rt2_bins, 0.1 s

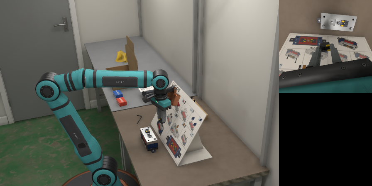R 395 4 173, 0 0 -100, -56 83 0, 27. Base. Camera 360 -1512 1108, -4 89 -46, 100 1 -6

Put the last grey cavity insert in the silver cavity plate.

0 116 128 116 128 128 114 255 128 128 128
